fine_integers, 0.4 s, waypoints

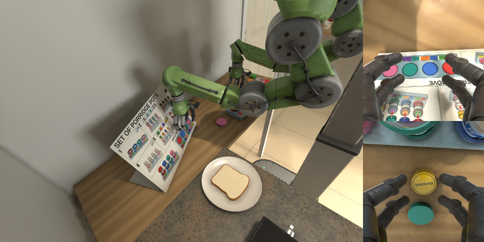R 425 -127 48, 0 0 -100, -1 100 0, 44, tips 19 -30 146, 18 30 146, -18 30 146, -18 -30 146. L 401 338 114, -6 -3 -100, -35 94 0, 60, tips 19 38 146, 18 -38 146, -18 -37 146, -18 38 146. Base. Camera -73 696 673, 61 -43 -67, -69 -71 -17
42465,-12730,4830,-102,31390,9,4370,1865,-2981,14598,1842,2989,14609,-1842,2968,14613,-1842,-3037,14646,40132,33797,11380,5464,-30252,226,5988,1856,3798,14647,1842,-3790,14636,-1842,-3739,14636,-1842,3783,14644,0,0,0

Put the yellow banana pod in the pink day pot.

42465,-12730,2630,-22,31364,39,3596,1866,-2918,14596,1842,2772,14609,-1842,2751,14613,-1842,-2791,14646,40202,33867,11338,5464,-30251,228,6026,1856,3816,14649,1842,-3759,14657,-1842,-3707,14639,-1842,3763,14647,24,8,-3
